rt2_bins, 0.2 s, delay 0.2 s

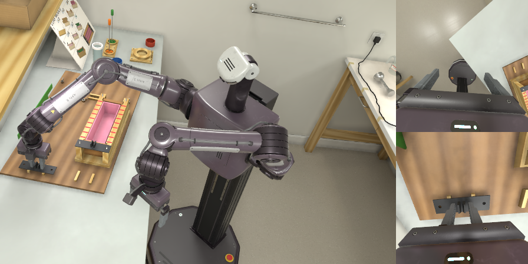R 550 -517 44, 0 0 -100, -57 82 0, 30. L 510 52 328, 0 0 -100, 0 -100 0, 110. Base. Camera 990 458 1280, -61 -38 -69, -65 74 17

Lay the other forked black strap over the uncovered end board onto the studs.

0 128 128 128 128 128 128 255 128 128 128 128 128 128 0 128 128 128
